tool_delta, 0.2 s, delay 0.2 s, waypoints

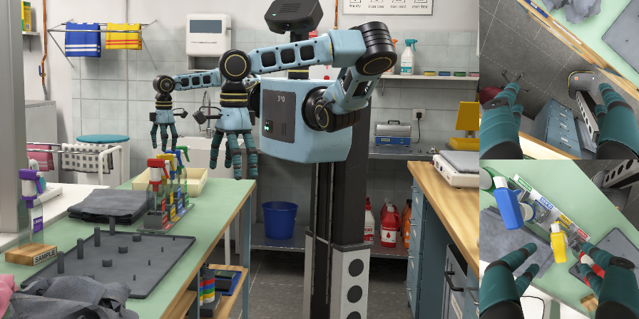R -265 319 2187, 0 100 0, 51 0 -86, 64, tips 18 -40 131, 19 40 131, -19 40 131, -19 -40 131. L -10 236 1312, 0 100 0, -43 0 90, 112, tips 19 66 131, 19 -66 131, -19 -66 131, -19 66 131. Base. Camera 599, 0 16 99, 100 -2 0

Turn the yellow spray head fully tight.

R500501529500500485462t500521500i500480500m500480500r500520500 L500500500500500500500 B500500500
